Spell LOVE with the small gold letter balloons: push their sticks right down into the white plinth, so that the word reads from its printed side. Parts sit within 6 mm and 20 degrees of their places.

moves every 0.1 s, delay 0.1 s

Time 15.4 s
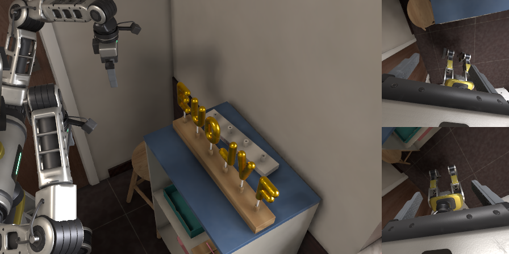C546 R422695406500600500512500401110e434674344 L441690489500600500512500401110e377655516

hold
R500497500 L500497500
R500491500e500491500 L500491500e500491500
R500483500e500482500 L500483500e500482500
R500476500e500477500 L500476500e500477500
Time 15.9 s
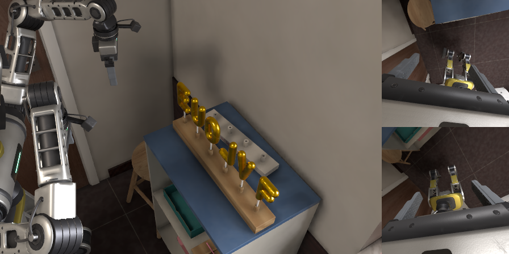C546 R422691406500600500512500401110e433670344 L441686489500600500512500401110e377651516

R500473500e499476501 L500473500e500477498
R500475500e499477501 L500476500e500478498
R500480500e500480500 L500480500e500480500
R500481500e501480500 L500481500e500480501
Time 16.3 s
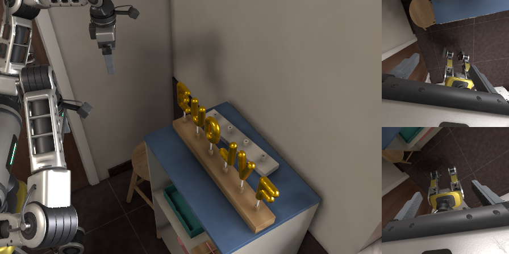C546 R422681406500600500512500401110e433660344 L441675489500600500512500401110e377641515

R500484500e501481499 L500483500e500480502
R500490500e501486498 L500490500e499485503
hold
hold
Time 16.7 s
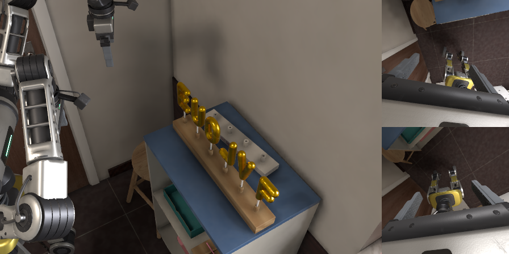C546 R421676406500600500512500401110e434654343 L441671489500600500512500401110e377635516

R500500500
hold
hold
B502500496
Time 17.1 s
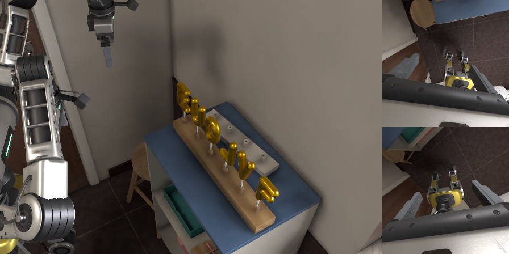C546 R421676406500600500512500401110e434655344 L441671489500600500513500401110e377635516

B507500487
B515500474
B522499460
L503501499 B528499449
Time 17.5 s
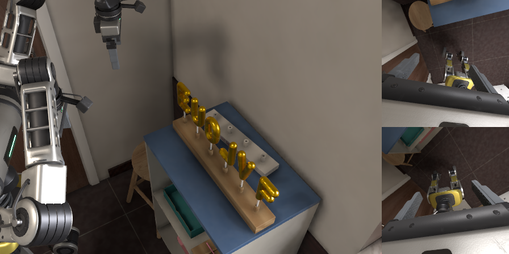C546 R426676402500600500505500400110e434655338 L451671483500600500505500400110e389635514

B534498440
R500500499 B538498432
L501500499 B540497427
B541497424
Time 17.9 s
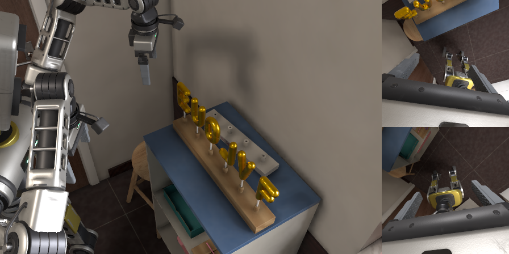C546 R438676388500600500485500401110e433655324 L479671463500600500486500401110e424635505

B541497424
B540497427
B538497432
B534498439
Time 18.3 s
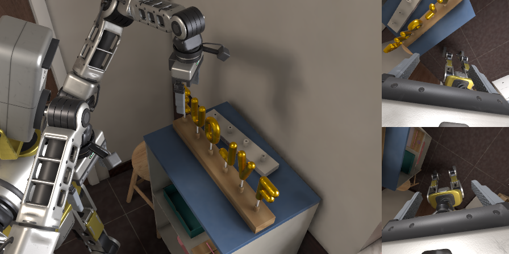C546 R448676370500600500464500407110e428655309 L504671434500600500464500407110e460635487

B528499448
B522499459
B516499471
L499499501 B508500485
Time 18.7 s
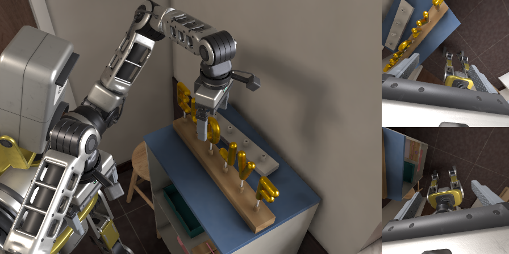C546 R451676359500600500452500412110e424655301 L515671414500600500453500412110e478635474

R500500501 L499499502
hold
L499500502
hold
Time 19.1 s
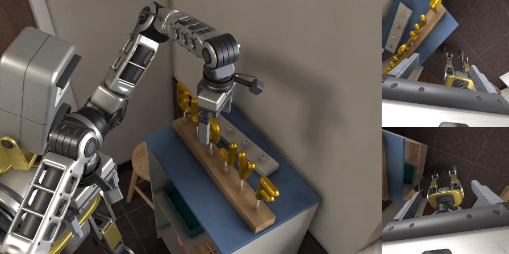C546 R451676359500600500452500412110e424655300 L515671414500600500452500412110e479635473

hold
hold
hold
L503510507500487500460e505508509
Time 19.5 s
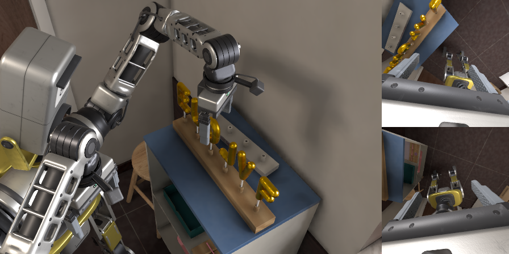C546 R451676359500600500452500412110e424655300 L515671414500600500452500412110e479635473

L507521514500473500460e505512516
L510530521500462500460e500511520
L511533524500455500478
L511535525500452500500
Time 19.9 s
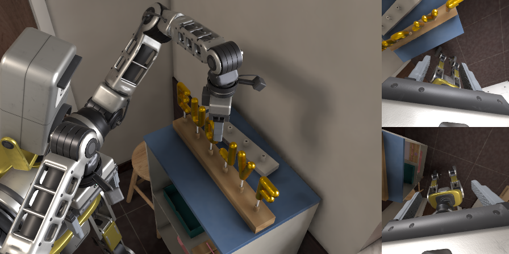C546 R451676359500600500452500412110e424655300 L519682422500600500502500400052e480640481

L511536525500452500500
L512536526500452500500
L512536526500452500500
L511535525500452499500
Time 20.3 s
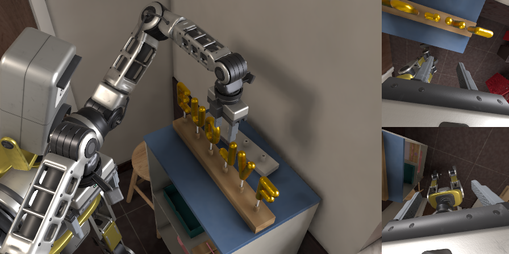C546 R451676358500600500452500412110e424655300 L524698433500600500567500426052e478643488

L511535525500452499500
L512536525500451500500
L512536525500451500500
L512536526500452500500
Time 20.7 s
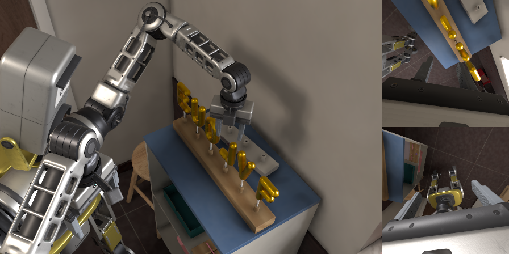C546 R451676358500600500452500412110e424655300 L530714444500600500599500490052e477645491

L511534524500454500500
L509529520501462500500
L507521515501472499500
L504511508500484499500
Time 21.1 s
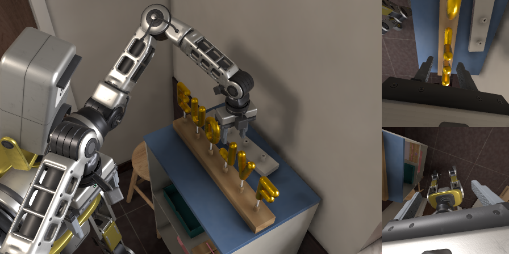C546 R451676358500600500452500412110e424655300 L534726452500600500589500545052e478647491

L501503503
hold
hold
L500513499
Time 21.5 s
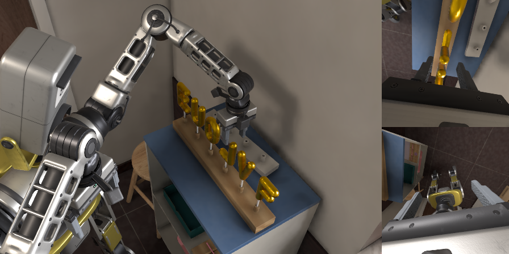C546 R451676358500600500452500412110e424655300 L534727453500600500587500549052e478647492

L500526498501500501500
L499536499
L500539499500500500488
L500532500
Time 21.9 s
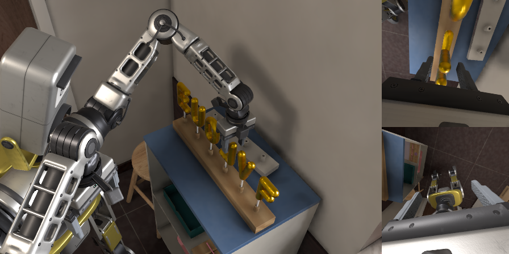C546 R451676358500600500452500412110e424655300 L534741453499600501587500549041e484651490

L500520500
L500509500
hold
hold
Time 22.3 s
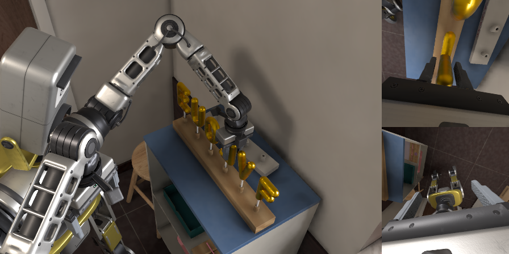C546 R451676358500600500452500412110e424655300 L534747453500600501587500549040e486653490

L500500500500500500460
hold
hold
hold
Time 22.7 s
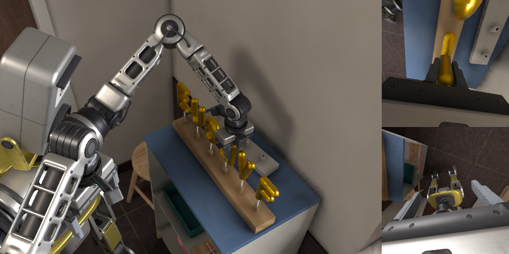C546 R451676358500600500452500412110e424655300 L534747453500600501587500549026e486653490

hold
hold
L500491500
L500482500
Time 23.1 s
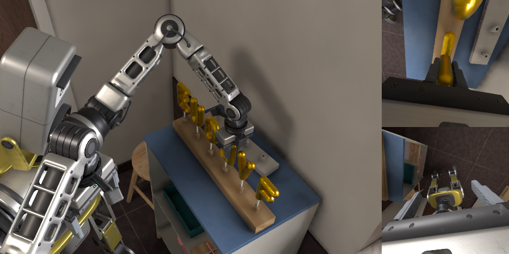C546 R451676358500600500452500412110e424655300 L534745453500600501587500549026e485652490

L500475500
L500471500
L500462500
L500453500
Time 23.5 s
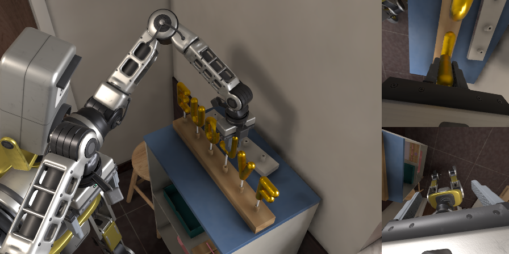C546 R451676358500600500452500412110e424655300 L534732453500600500587500549026e480649491

L500448499e484483497
L500447500
L501447500500501501500
L503451503500505501500
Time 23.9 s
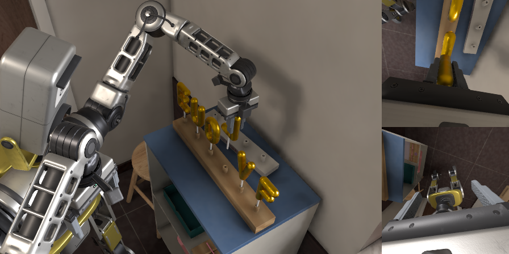C546 R451676358500600500452500412110e424655300 L534709453500600500587500549026e474642490

L509468512500521500500
L513486522500538500500
L504497533500546500500
L491500541500547500500
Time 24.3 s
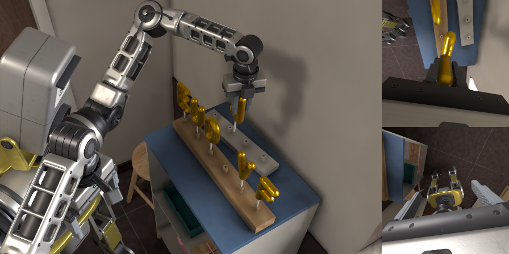C546 R451676358500600500452500412110e424655300 L537700461500600500600500504026e474647496

L480500545500548500500e479529537
L474501545501548500500e475531535
L473501545501548500500e470522527
L473501546501548501500e467515520
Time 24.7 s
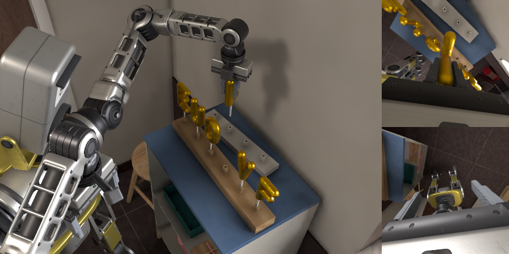C546 R451676359500600500452500412110e424655300 L528700481501600500578499438026e463659511

L473500548501548501500e468514517
L475500549501548501500e470513514
L478500551501548501500
L481500551501548501500
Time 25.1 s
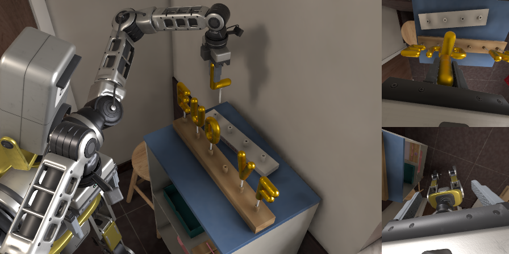C546 R451676359500600500452500412110e424655300 L518700501500600499518499402026e450665517

L486500552501547500500
L492501553501547500500e492506503
L506502549501547501500e506498498
L519504543501545500500e522499497
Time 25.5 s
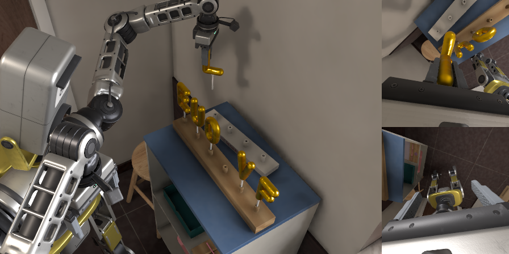C546 R451676359500600500452500412110e424655300 L515700523499600499451499413026e447668518

L521519530502536500500e518500497
L515537517502525500500e507504500
L507548508501513499500e498508503
L502552502500505499500
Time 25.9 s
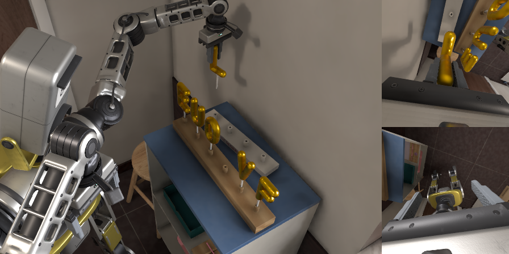C546 R451676358500600500452500412110e424655300 L522714532499600501421500439026e452670518

L500554500
L500552500
L500544500
L500533500
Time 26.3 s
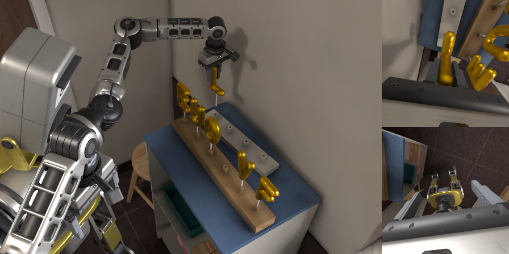C546 R451676358500600500452500412110e424655301 L522736532499600501420500440026e451674520

L500518500
hold
hold
hold
hold
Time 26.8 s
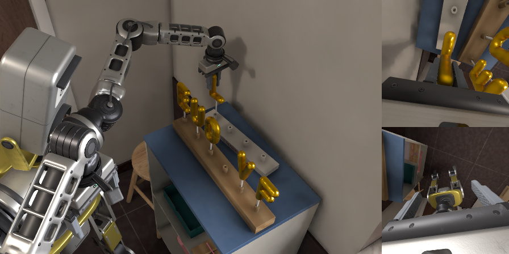C546 R451676358500600500452500412110e424655301 L522740532500600501420500440026e451675520

L499504500500500500507
L498508500
L498511500
L500512500
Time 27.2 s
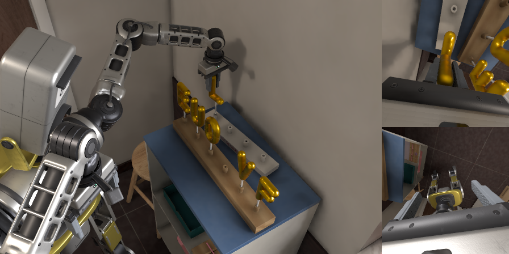C546 R451676358500600500452500412110e424655301 L521743532500600501420500440026e451675520

L500514500
L500515500
L500514499
L500510499
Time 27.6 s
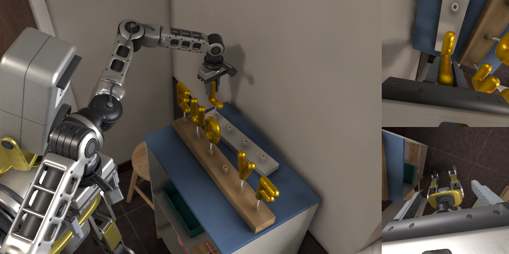C546 R451676358500600500452500412110e424655301 L521749532500600501420500440026e452676520

L500505500
L500502500500500500500
hold
hold
L500502500500500500526
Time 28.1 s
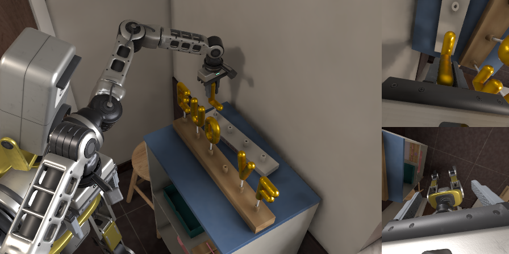C546 R451676358500600500452500412110e424655300 L521750532500600501420501440026e453676520

hold
hold
L500500500
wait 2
L500487500
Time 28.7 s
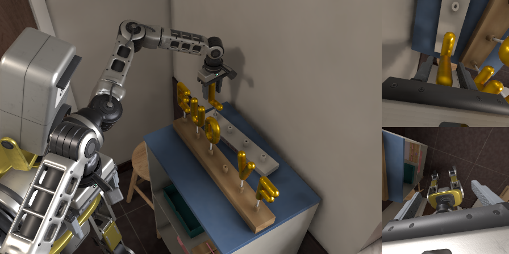C546 R451676358500600500452500412110e424655301 L521751532500600501420501440052e453676520

L500473500
L500461500
L500456498
L499458489
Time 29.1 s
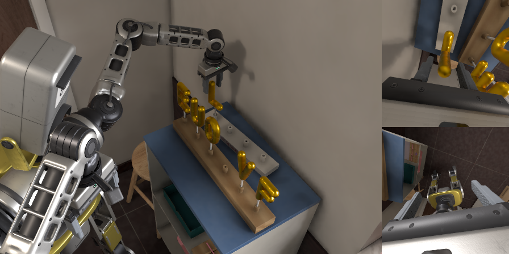C546 R451676358500600500452500412110e424655301 L521738531500600501420501440052e450673520

L499466477
L499479464500502501500
L498491455500503501500
L498499452499503500500
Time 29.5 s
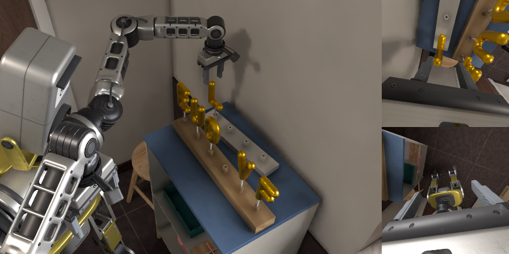C546 R451676358500600500452500412110e424655301 L521726520500600501419500441052e449671519

L498502451499503500500
L499502451499504500500
L499502451499504500500
L499502451499503500500
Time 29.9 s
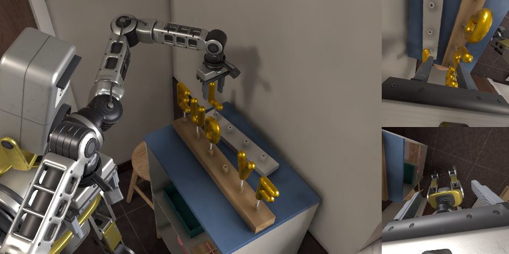C546 R451676358500600500452500412110e424655301 L520726499500600501416500445052e451671519

L498502453499503501500
L499502462499503501500
L500502473
L500501486
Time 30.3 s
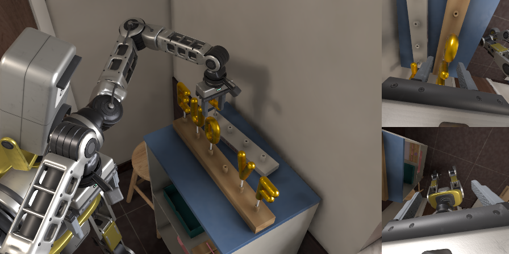C546 R451676358500600500452500412110e424655301 L519727481499600500414500449052e458674518

hold
hold
hold
L500512500500501499500
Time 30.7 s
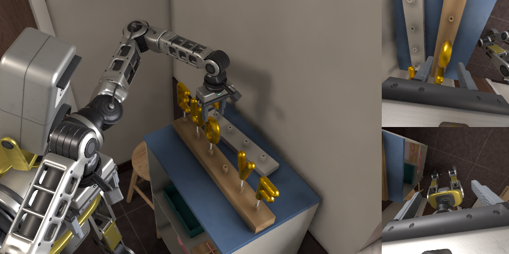C546 R451676358500600500452500412110e424655301 L519727478499600500414499449052e459675518

L500526500
L500536500
L500539501499500500488
L500531500
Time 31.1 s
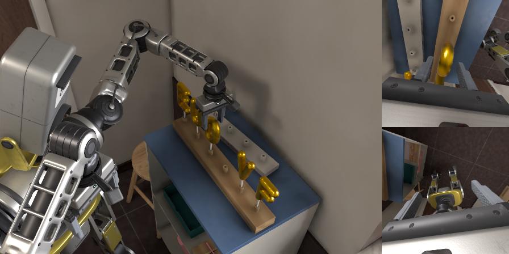C546 R451676358500600500452500412110e424655301 L519741479500600500414500449044e459675518

L499520500
L499509500
L500503500
hold
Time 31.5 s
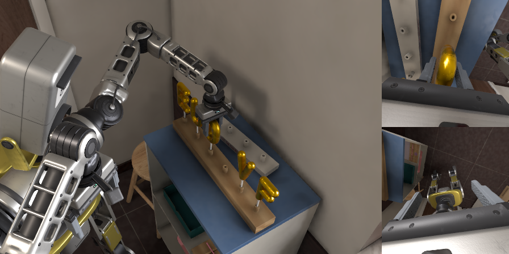C546 R451676358500600500452500412110e424655301 L519746479500600499414500449040e460675518

L500500500500500500460
hold
hold
hold
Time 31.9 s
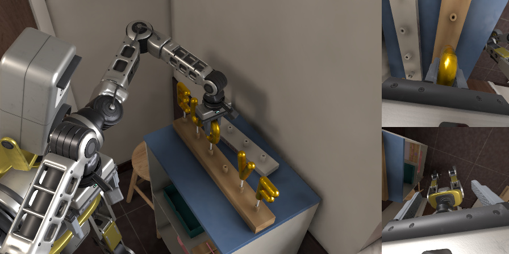C546 R451676358500600500452500412110e424655301 L519746479500600499414500449026e460675518

hold
hold
L500491500
L500482500
L500475500
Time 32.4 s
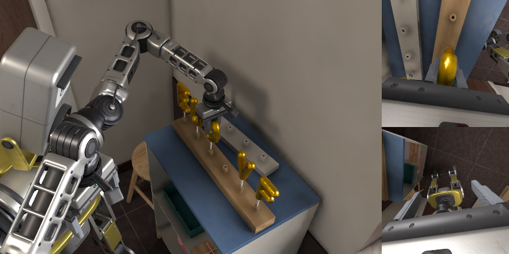C546 R451676358500600500452500412110e424655301 L519743479500600499414500449026e459675518

L502473501
L513478508501499500500
L523486517500498500500
L525496527500496500500
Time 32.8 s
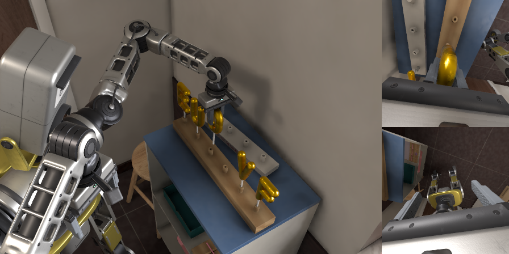C546 R451676358500600500452500412110e424655301 L524733482500600499414500448026e461676518

L520503536500496500500
L513507541501496500500
L510508542501496500500
L516506539501496500500
